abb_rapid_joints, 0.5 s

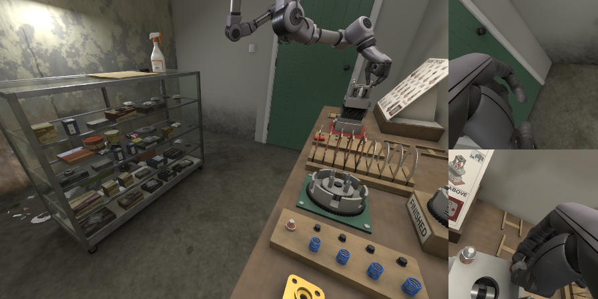R joints -7 8 92 -27 -72 74, 396 -411 1035, 1 1 -100, 41 -91 0, 6, tips 13 35 124, 21 57 126, 5 55 125, -12 42 56, -28 40 51. L joints -5 14 126 10 -83 8, 430 315 1196, 0 0 -100, -100 0 0, 13, tips 15 -27 109, 23 -66 110, 5 -43 74, -11 -40 66, -27 -37 59. Torso joints 772. Base. Camera -475 -995 1143, 30 84 -46, 94 -33 1
T_ROB_R: MoveAbsJ [-6.7,7.8,91.6,-27.3,-71.5,73.8], vmax, fine, tool0;
T_ROB_R: g_MoveTo 5.9;
T_ROB_R: Set_thumb [13.4,34.8,124.1];
T_ROB_R: Set_index [21.3,56.6,126.0];
T_ROB_R: Set_middle [5.0,54.7,124.7];
T_ROB_R: Set_ring [-11.7,42.0,56.2];
T_ROB_R: Set_little [-27.6,39.7,51.0];
T_ROB_L: MoveAbsJ [-5.4,14.0,126.1,10.3,-83.0,8.4], vmax, fine, tool0;
T_ROB_L: g_MoveTo 13.0;
T_ROB_L: Set_thumb [15.3,-26.8,108.6];
T_ROB_L: Set_index [22.7,-66.4,109.7];
T_ROB_L: Set_middle [5.0,-43.1,73.8];
T_ROB_L: Set_ring [-11.3,-40.0,65.7];
T_ROB_L: Set_little [-27.0,-37.5,59.3];
Set_torso [772.2];
Set_base [0.0,0.0,0.0];

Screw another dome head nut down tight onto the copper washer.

T_ROB_R: MoveAbsJ [11.8,5.1,71.4,-25.8,-103.7,121.7], vmax, fine, tool0;
T_ROB_R: g_MoveTo 0.0;
T_ROB_R: Set_thumb [18.5,55.9,116.1];
T_ROB_R: Set_index [20.3,42.7,120.4];
T_ROB_R: Set_middle [5.0,48.7,121.8];
T_ROB_R: Set_ring [-11.6,42.5,55.8];
T_ROB_R: Set_little [-27.5,40.2,51.0];
T_ROB_L: MoveAbsJ [-5.4,14.0,126.1,10.4,-83.1,8.5], vmax, fine, tool0;
T_ROB_L: g_MoveTo 13.2;
T_ROB_L: Set_thumb [15.5,-27.2,108.1];
T_ROB_L: Set_index [22.9,-66.4,109.7];
T_ROB_L: Set_middle [5.0,-43.3,73.6];
T_ROB_L: Set_ring [-11.5,-40.1,65.4];
T_ROB_L: Set_little [-27.1,-37.8,58.9];
